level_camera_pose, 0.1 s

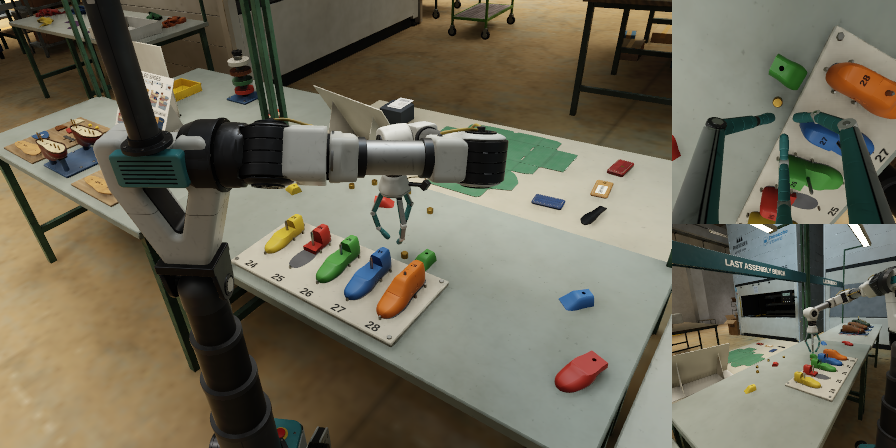R 84 873 1186, -1 100 -1, -71 -1 -71, 32, tips 0 -22 199, 19 11 199, -19 11 199. Base. Camera 954, -5 57 82, 100 10 0
R521718546499600499429499429032t500500500i500500500m500500500 B500500500

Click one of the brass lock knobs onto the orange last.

R527726548500600500424500435029t500502500i498499500m503498500
